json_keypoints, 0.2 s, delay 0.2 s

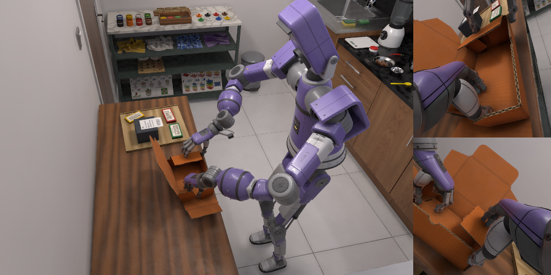R 475 -98 922, 34 9 -94, 91 24 35, 78, tips 15 0 125, 21 96 125, 5 89 127, -12 98 122. L 510 73 858, 7 2 -100, -55 83 -2, 36, tips 16 -21 124, 23 -72 125, 6 -72 125, -10 -40 66. Base. Camera 668 978 2030, -17 -72 -67, -98 20 2
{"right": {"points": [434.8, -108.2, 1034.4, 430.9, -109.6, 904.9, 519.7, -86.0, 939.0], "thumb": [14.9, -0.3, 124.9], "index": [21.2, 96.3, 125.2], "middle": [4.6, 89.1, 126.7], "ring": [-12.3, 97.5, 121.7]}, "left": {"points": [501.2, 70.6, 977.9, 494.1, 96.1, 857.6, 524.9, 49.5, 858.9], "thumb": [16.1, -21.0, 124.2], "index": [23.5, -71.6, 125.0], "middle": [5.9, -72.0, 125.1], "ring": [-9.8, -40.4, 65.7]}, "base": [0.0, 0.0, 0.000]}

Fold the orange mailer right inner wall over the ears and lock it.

{"right": {"points": [436.4, -108.3, 1032.4, 430.3, -110.1, 902.6, 521.2, -85.9, 936.5], "thumb": [13.9, 0.2, 124.3], "middle": [4.6, 93.5, 125.4], "ring": [-12.2, 97.8, 121.6]}, "left": {"points": [499.3, 71.5, 969.8, 496.6, 89.7, 849.5, 519.0, 55.7, 850.8], "thumb": [18.1, -27.0, 124.3], "index": [23.5, -71.1, 125.0], "middle": [5.9, -72.1, 125.0], "ring": [-10.0, -40.6, 66.3]}, "base": [0.1, 0.1, 0.000]}
